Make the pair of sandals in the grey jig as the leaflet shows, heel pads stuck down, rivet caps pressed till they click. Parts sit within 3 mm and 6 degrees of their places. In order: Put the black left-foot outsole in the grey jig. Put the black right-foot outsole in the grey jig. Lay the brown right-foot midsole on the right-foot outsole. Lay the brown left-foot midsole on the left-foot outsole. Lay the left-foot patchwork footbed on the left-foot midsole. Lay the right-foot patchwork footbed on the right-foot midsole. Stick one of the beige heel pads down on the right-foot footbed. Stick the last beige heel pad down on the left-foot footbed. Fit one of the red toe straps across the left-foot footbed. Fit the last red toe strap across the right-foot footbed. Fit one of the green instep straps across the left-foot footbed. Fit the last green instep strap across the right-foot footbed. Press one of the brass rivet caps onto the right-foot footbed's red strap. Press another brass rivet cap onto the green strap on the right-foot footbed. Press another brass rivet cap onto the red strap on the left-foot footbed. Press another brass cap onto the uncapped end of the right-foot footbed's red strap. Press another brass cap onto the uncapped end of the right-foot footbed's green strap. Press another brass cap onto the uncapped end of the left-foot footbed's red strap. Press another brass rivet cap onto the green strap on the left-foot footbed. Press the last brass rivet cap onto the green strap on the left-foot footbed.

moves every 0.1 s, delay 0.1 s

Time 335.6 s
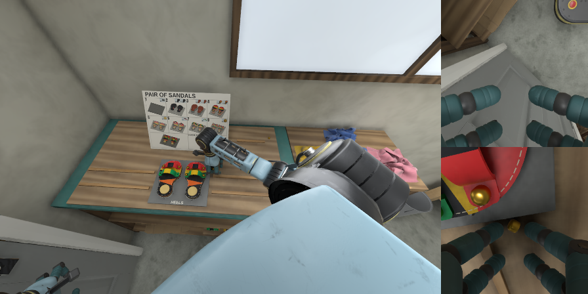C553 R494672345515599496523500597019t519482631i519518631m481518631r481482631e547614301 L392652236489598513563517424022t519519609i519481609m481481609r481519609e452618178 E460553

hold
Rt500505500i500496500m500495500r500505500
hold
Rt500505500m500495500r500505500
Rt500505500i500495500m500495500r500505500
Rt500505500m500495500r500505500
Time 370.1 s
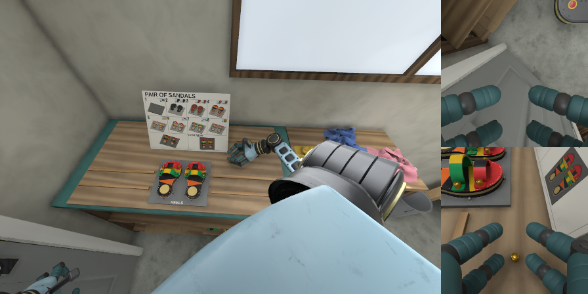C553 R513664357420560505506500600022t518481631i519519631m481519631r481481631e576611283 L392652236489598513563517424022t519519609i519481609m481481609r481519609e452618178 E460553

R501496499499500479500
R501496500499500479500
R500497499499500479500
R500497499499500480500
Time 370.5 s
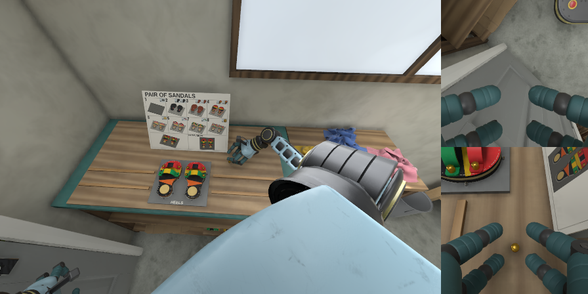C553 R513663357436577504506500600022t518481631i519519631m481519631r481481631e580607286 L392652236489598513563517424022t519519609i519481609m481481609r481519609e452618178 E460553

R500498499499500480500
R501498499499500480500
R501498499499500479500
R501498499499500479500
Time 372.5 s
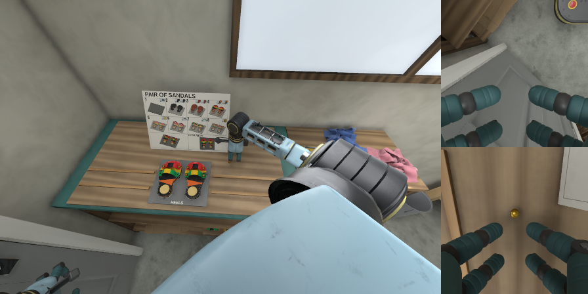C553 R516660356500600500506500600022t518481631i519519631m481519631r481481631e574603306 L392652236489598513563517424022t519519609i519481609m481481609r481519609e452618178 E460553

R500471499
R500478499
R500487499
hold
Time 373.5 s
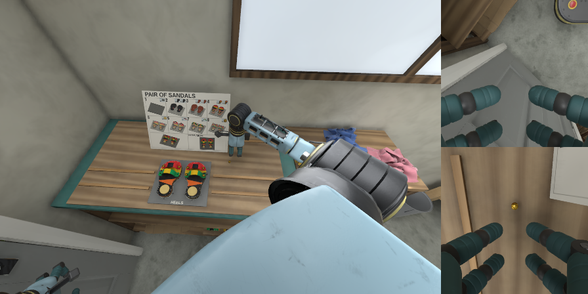C553 R516651356500600500506500600024t518480632i519520631m481520631r481480631e575600308 L392652236489598513563517424022t519519609i519481609m481481609r481519609e452618178 E460553

Rt500460500i500541500m500540500r500459500
Rt500466496i500536496m500536496r500464496
Rm500523496
Rm500511497
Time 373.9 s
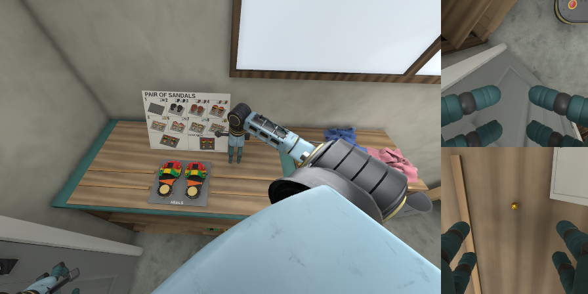C553 R516651356500600500506500600105t518438633i519559633m481559633r481441633e575600308 L392652236489598513563517424022t519519609i519481609m481481609r481519609e452618178 E460553

Ri500504499r500496499
hold
Rt500512500i500488500m500489500r500512500
R501498498500501499500m500488500
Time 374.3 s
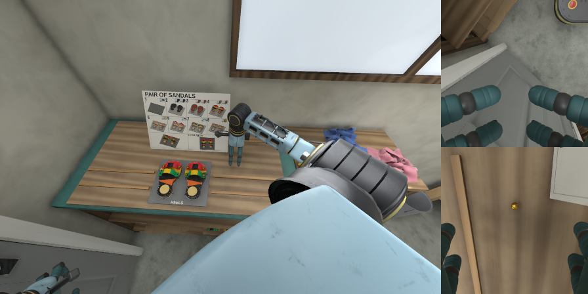C553 R516652356500600500506500600111t518436631i519564631m481564631r481436631e575600308 L392652236489598513563517424022t519519609i519481609m481481609r481519609e452618178 E460553

R500498497500502499500t500511500i500489500m500489500r500511500
R500497497500503498500t500511499i500490499m500490499r500510499
R499498496500504498500t500512497i500489499m500489499r500511499
R499498495500505498500t500512492i500489495m500489496r500511495
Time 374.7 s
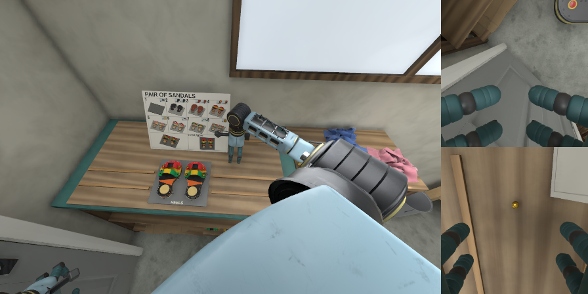C553 R516651356502600500509500600080t518453630i519549631m481549631r481451631e575601308 L392652236489598513563517424022t519519609i519481609m481481609r481519609e452618178 E460553

R499500495500506498500t500517484i500487488m500488489r500513488
R499502495500507498500t500515484i500483483m500483483r500517483
R499505496500508497500t500511487i500486484m500486484r500514484
R499507496499508496500t500508492i500490488m500489488r500511488
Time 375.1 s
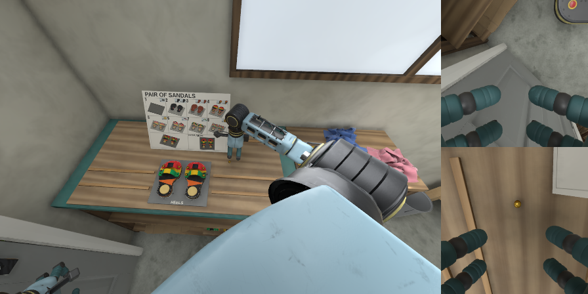C553 R516652355504600499516500599043t519472613i519531616m481531617r481469616e573602307 L392652236489598513563517424022t519519609i519481609m481481609r481519609e452618178 E460553

R499509497499509496500t500508496i500492493m500492492r500508493
R499510497499509496500t500503498i500492496m500492495r500508496
R499510498499510496500t500505499i500497498m500492497r500503498
R499510498499510496500t500503500i500497499m500497499r500503499
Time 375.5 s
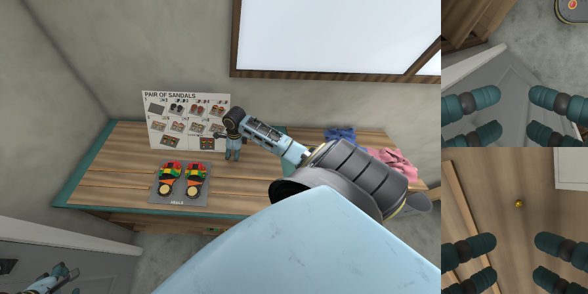C553 R515655354508600497526500597028t518478609i519523609m481522609r481478609e571603307 L392652236489598513563517424022t519519609i519481609m481481609r481519609e452618178 E460553

R500511498499510496500t500502500i500497499m500498499r500503499
R500511498499510496500t500505497i500490495m500493496r500510495
R500511498499510496500t500502499i500497499m500497499r500503499
R500510499499510497500t500505498i500494497m500493497r500506497
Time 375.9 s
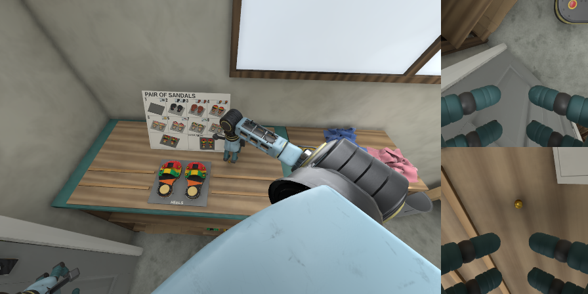C553 R515658354512599495535500594019t518482608i519517607m481518607r481483607e568605307 L392652236489598513563517424022t519519609i519481609m481481609r481519609e452618178 E460553

R500511499499510497500t500498502i500502502m500502502r500497502
R500510499499509497500
R500510499499509497500
R500509499499508497500
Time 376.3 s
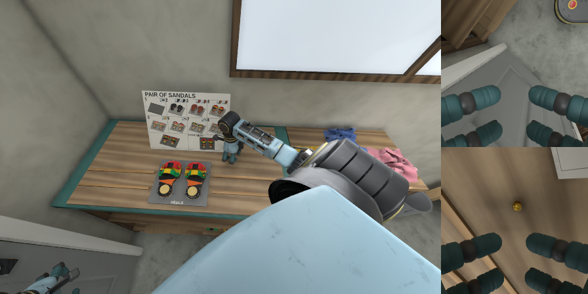C553 R515662354515599492546500589020t518481609i519518608m481518608r481482608e564606307 L392652236489598513563517424022t519519609i519481609m481481609r481519609e452618178 E460553

R500508499499507497500i500501501
R500507499499506498500
R500506499499505498500
R500506499500504499500
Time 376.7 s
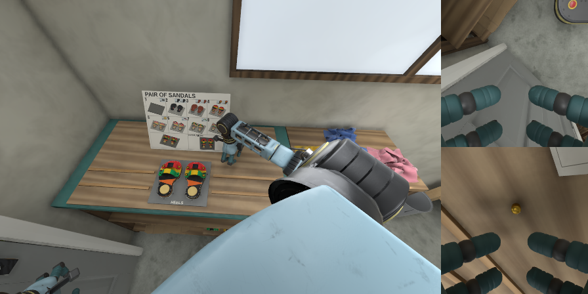C553 R515665354517598489553500585021t518481609i519519609m481519609r481481609e562607307 L392652236489598513563517424022t519519609i519481609m481481609r481519609e452618178 E460553

R500506499500503499500
R501505499
R501504499
hold
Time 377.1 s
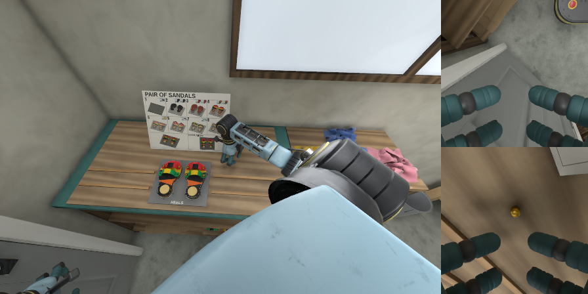C553 R515666354518598489555500584021t518481609i519519609m481519609r481481609e561608307 L392652236489598513563517424022t519519609i519481609m481481609r481519609e452618178 E460553

R500501499
hold
hold
R500505499
R500511500
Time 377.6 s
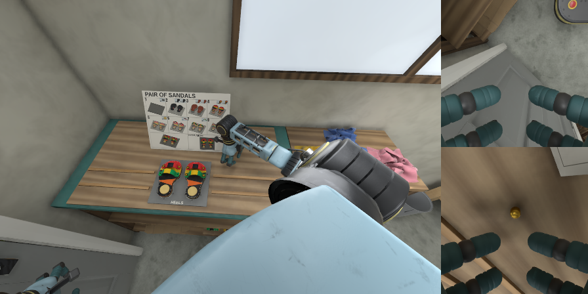C553 R515667354518598489555500584021t518481609i519519609m481519609r481481609e561608307 L392652236489598513563517424022t519519609i519481609m481481609r481519609e452618178 E460553

R501518500
R500522500
R500521500501501501500
R500517499
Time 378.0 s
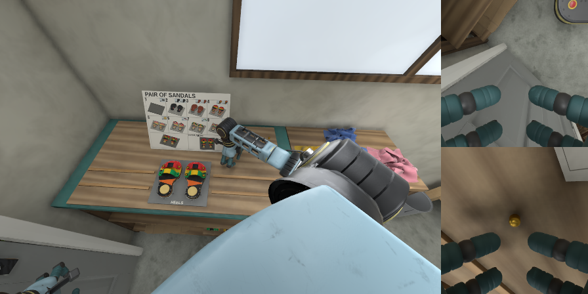C553 R515673354518598488555500584021t518481609i519519609m481519609r481481609e559609307 L392652236489598513563517424022t519519609i519481609m481481609r481519609e452618178 E460553

R501513499
R501509499
R500506499
hold
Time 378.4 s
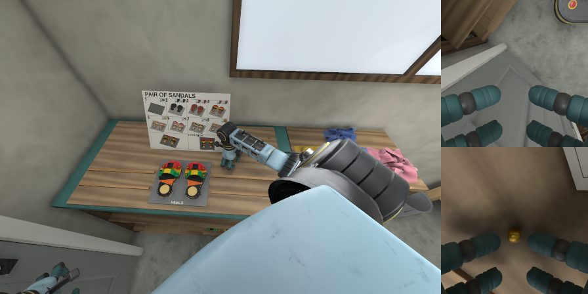C553 R515677354517598489556500583021t518481609i519519609m481519609r481481609e559609306 L392652236489598513563517424022t519519609i519481609m481481609r481519609e452618178 E460553

hold
hold
Rt500505500i500495500m500495500r500504500
hold
R501500499t500505500r500504500
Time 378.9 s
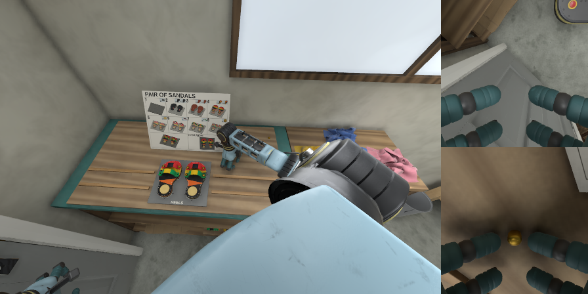C553 R515677354517598489556500583017t518484609i519517609m481517609r481482609e558609306 L392652236489598513563517424022t519519609i519481609m481481609r481519609e452618178 E460553

Rt500505500i500496500m500495500r500504500
Rt500504501i500496501m500495501r500504501
Rt500505501i500496501r500504501
Rt500499500i500501500m500495500r500505500
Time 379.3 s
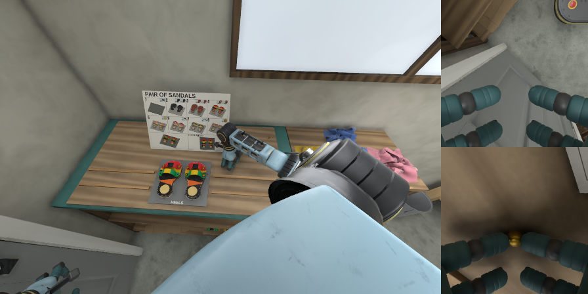C553 R515677354517598489555500583007t518489609i519512609m481511609r481487609e559609306 L392652236489598513563517424022t519519609i519481609m481481609r481519609e452618178 E460553

Rm500495500r500505500
Rm500495500r500505500
Rm500496500r500505500
Rt500501499i500498499m500498498r500501498
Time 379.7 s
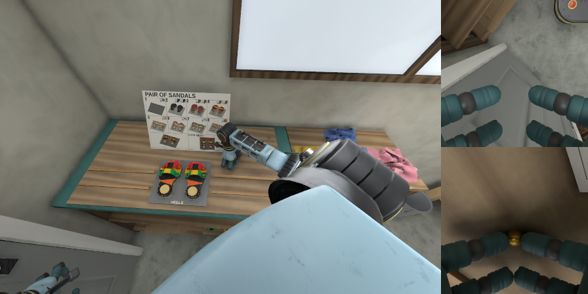C553 R515677354517598489555500583009t518488609i519513608m481506610r481492610e559609306 L392652236489598513563517424022t519519609i519481609m481481609r481519609e452618178 E460553

Rt500503498i500496498m500497496r500503496
Rr500503497
R500498499
R500496499t500502500m500497498
R500495500
R500493500
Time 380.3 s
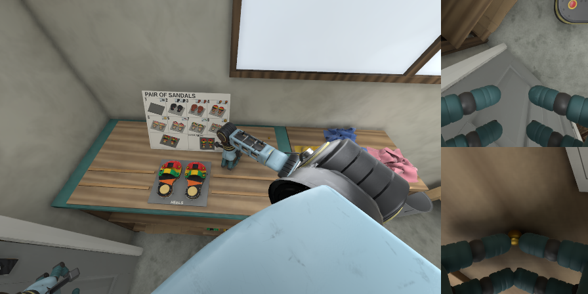C553 R515677354517598489556500583004t518490607i519510607m481505608r481493608e559609306 L392652236489598513563517424022t519519609i519481609m481481609r481519609e452618178 E460553

R500490499t500501500i500498500m500496498r500503498
R500487499t500502499i500497499r500504497
R499484498m500495497r500505497
R497481498500499500500
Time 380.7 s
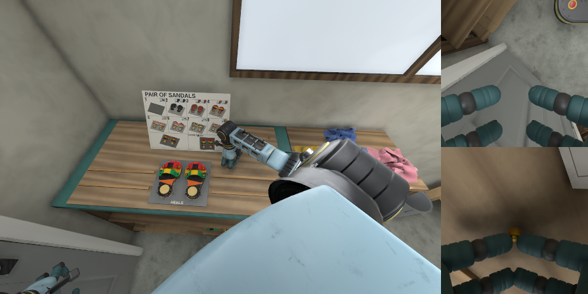C553 R515674354517598489555500583002t518491608i519510607m481505608r481493608e560609306 L392652236489598513563517424022t519519609i519481609m481481609r481519609e452618178 E460553

R492477496
R486474495500498499500
R475472491499496499500i500496498m500495497
R464472488499495500500t500503498i500495497m500494496r500506496
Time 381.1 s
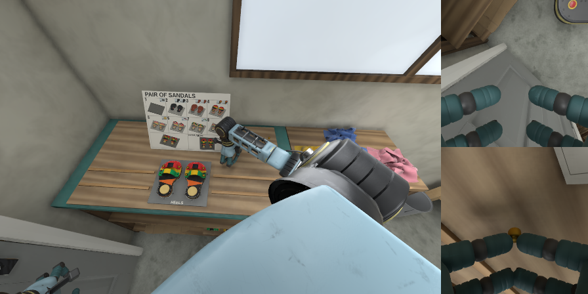C553 R512667353517598490554499584002t518491608i519510607m481505608r481493608e558609307 L392652236489598513563517424022t519519609i519481609m481481609r481519609e452618178 E460553

R452475484499493500500t500504498i500494496m500493495r500507496
R443480481500492500500t500504497i500493495m500492494r500508495
R437486479500491500500t500502499i500496497m500495497r500505497
R434491478500491500500i500497498
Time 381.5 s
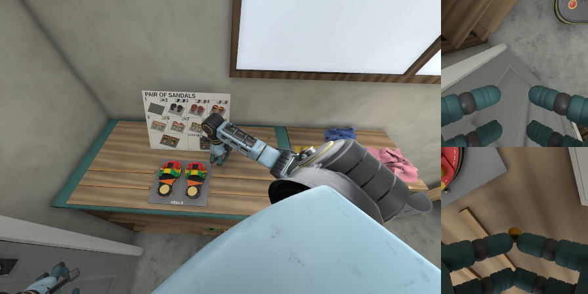C553 R500660349518598490549500587002t518491608i519509608m481505608r481494608e551609309 L392652236489598513563517424022t519519609i519481609m481481609r481519609e452618178 E460553

R433496477500491500500r500504497
R433498477500491501500i500496498
R433501477500491501500t500503498i500495497m500494496r500506496
R434503478500491501500t500504498i500494496m500493495r500507496
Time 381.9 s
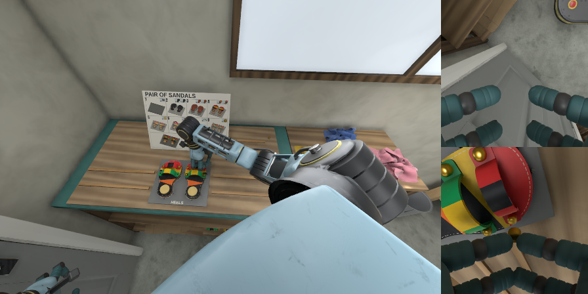C553 R476658342520598492539500592002t518491608i519509608m481505609r481493608e530609309 L392652236489598513563517424022t519519609i519481609m481481609r481519609e452618178 E460553

R440507479501491501500t500504497i500493495m500492494r500508494
R449510482501492501500t500505496i500492494m500491493r500509493
R464513487i500491493m500490492
R480514492t500506496r500510493
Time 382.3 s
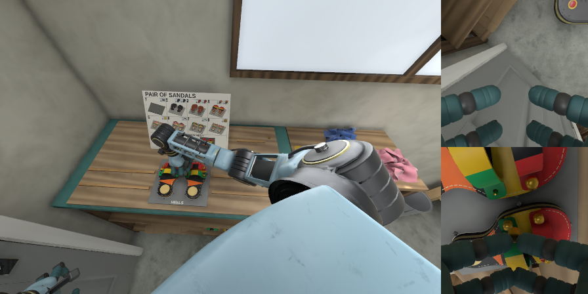C553 R457661336521598494530500595002t518491608i519509608m481504609r481494608e515604307 L393652236489598513563517424022t519519609i519481609m481481609r481519609e453618178 E460553

R492511496i500490493m500490492
hold
R500503500t500505496i500492494m500491493r500509494
Rt500503498i500495497m500494496r500506496
